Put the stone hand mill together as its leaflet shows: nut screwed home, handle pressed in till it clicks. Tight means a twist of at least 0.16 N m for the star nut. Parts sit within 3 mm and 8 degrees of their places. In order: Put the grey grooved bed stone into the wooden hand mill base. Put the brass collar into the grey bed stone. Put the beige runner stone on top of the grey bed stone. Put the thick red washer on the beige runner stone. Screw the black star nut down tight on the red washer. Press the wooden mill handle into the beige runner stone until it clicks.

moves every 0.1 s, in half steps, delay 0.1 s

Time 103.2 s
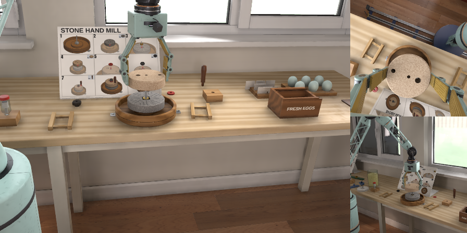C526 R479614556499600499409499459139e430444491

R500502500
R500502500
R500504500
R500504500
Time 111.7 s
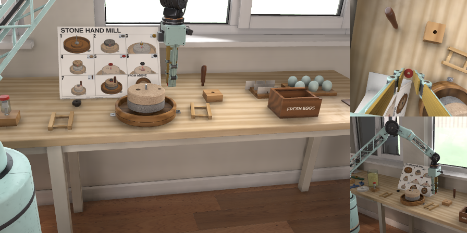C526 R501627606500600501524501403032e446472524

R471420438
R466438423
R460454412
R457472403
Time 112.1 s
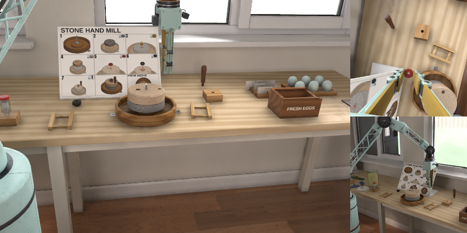C526 R495611592501600502524502403032e438457510

R456482401
R456490401
R458492405
R462494416
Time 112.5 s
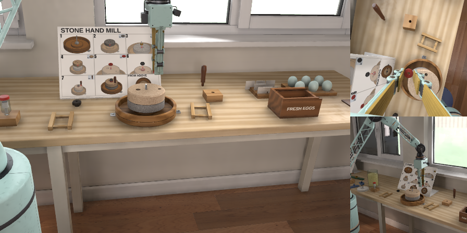C526 R486608572501600502524502403032e431446495

R468498429
R475504447
R482510462
R490514478
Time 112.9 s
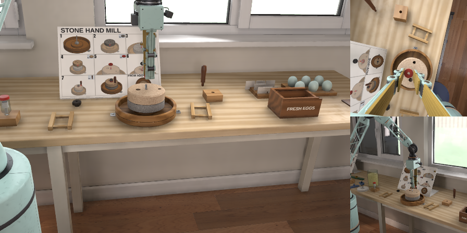C526 R480607558500600501524501403032e427441488

R496514489
R498512494
R499508498
R500504500
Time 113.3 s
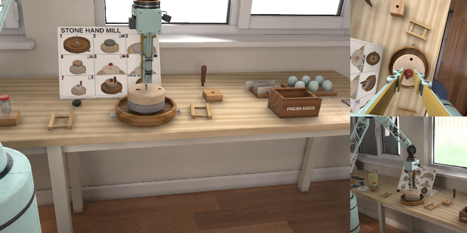C526 R479610556500600500524500403032e428442489

hold
hold
hold
R499504498
R499506498
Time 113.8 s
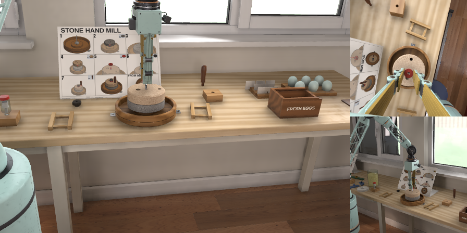C526 R479610556500600500524500403032e428442490

R500506500
R500504500
R500506500
R500506500
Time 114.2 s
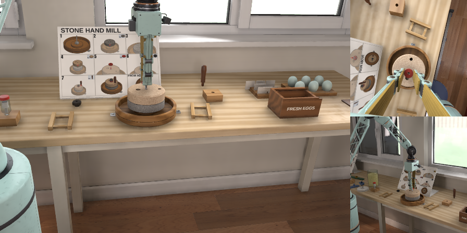C526 R479612555500600500524500403032e429443490

R500504500
R500504500
R500508500
R501510502
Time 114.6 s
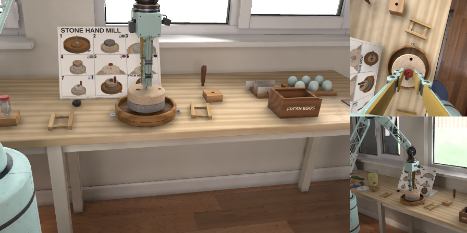C526 R479613555500600500524500403032e429443491

R500510500
R500512500
R500512500
R500512500
